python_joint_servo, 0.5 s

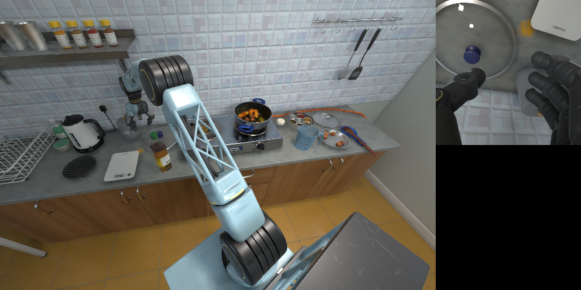R joints 1 47 4 70 -1 50 -75, 946 41 213, 23 5 -97, 21 97 10, 61, tips 0 -45 176, 30 39 178, 0 39 178, -30 39 178. Torso joints 516. Base. Head -36 45. Camera 6 155 850, 57 -42 -71, -59 -80 0
arm.servo_j([0.012, 0.813, 0.078, 1.219, -0.015, 0.881, -1.307])
arm.gripper.move(0.061)
arm.move_thumb(0.000, -0.045, 0.176)
arm.move_index(0.030, 0.039, 0.178)
arm.move_middle(0.000, 0.039, 0.178)
arm.move_ring(-0.030, 0.039, 0.178)
torso.move(0.516)
base.move(0.000, 0.000, 0.000)
head.move(-0.636, 0.784)

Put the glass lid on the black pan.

arm.servo_j([0.098, 0.921, 0.088, 1.188, -0.087, 0.787, -1.495])
arm.gripper.move(0.056)
arm.move_thumb(0.000, -0.041, 0.175)
arm.move_middle(0.000, 0.037, 0.178)
